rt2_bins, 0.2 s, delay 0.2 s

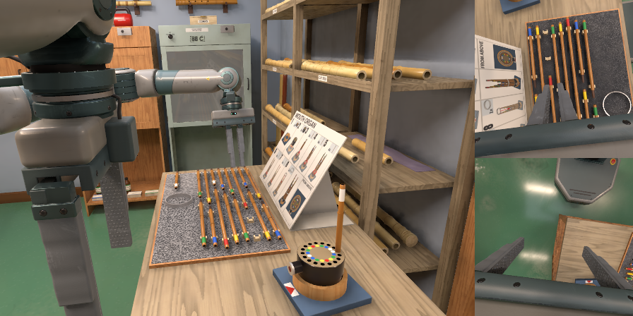R 469 -230 277, 0 0 -100, 0 100 0, 128. L 694 418 159, 3 -32 -95, -100 -3 -2, 17. Base. Camera 567 -526 489, 13 94 -31, 99 -14 -3

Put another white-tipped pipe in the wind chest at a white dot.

0 128 128 128 128 128 128 0 115 164 114 154 130 127 222 128 128 128
